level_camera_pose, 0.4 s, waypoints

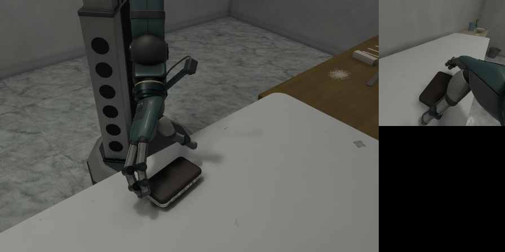R -21 413 405, 51 78 -37, -56 -2 -83, 96, tips 15 -28 114, 21 121 114, 4 121 116. Camera 451, 2 61 79, 100 -3 0
R495603351551578463444498417096t500500500i500500500m500500500

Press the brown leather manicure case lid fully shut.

R495604351551577463443498418096m500500499
